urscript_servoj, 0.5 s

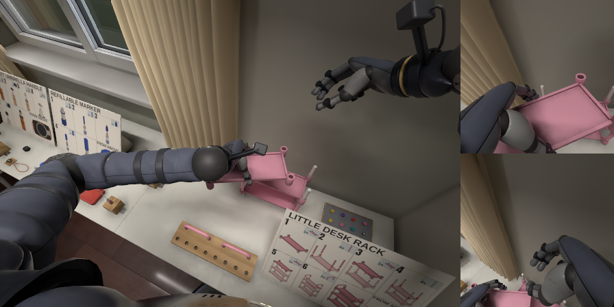R joints 52 41 -26 124 63 -88 70, 501 -112 567, 0 59 -81, 100 0 0, 24, tips 15 27 124, 24 66 125, 6 66 125, -10 40 66, -21 39 59. L joints 49 35 -76 124 17 -79 104, 467 22 327, 9 -42 -90, -98 -21 0, 90, tips 15 7 125, 23 -98 125, 7 -98 126, -10 -43 56, -22 -42 51. Torso joints 854. Base. Camera 123 13 847, 59 10 -80, 18 -98 0
servoj([0.9083, 0.7087, -0.4619, 2.1712, 1.0957, -1.5337, 1.2136]) # right
rq_move(192) # right
set_thumb([0.015, 0.027, 0.124]) # right
set_index([0.024, 0.066, 0.125]) # right
set_middle([0.006, 0.066, 0.125]) # right
set_ring([-0.010, 0.040, 0.066]) # right
set_little([-0.021, 0.039, 0.059]) # right
servoj([0.8507, 0.6054, -1.3227, 2.1567, 0.2942, -1.3846, 1.8069]) # left
rq_move(15) # left
set_thumb([0.015, 0.007, 0.125]) # left
set_index([0.023, -0.098, 0.125]) # left
set_middle([0.007, -0.098, 0.126]) # left
set_ring([-0.010, -0.043, 0.056]) # left
set_little([-0.022, -0.042, 0.051]) # left
set_torso([0.854])
set_base([0.000, 0.000, 0.0000])

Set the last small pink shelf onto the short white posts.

servoj([0.9089, 0.7092, -0.4606, 2.1713, 1.0977, -1.5343, 1.2134]) # right
servoj([1.0216, 0.4177, -1.3671, 1.7601, 0.6015, -1.0080, 1.3975]) # left
rq_move(54) # left
set_thumb([0.016, -0.009, 0.128]) # left
set_index([0.024, -0.090, 0.127]) # left
set_middle([0.006, -0.090, 0.126]) # left
set_little([-0.021, -0.042, 0.051]) # left
set_base([0.000, 0.000, -0.0004])
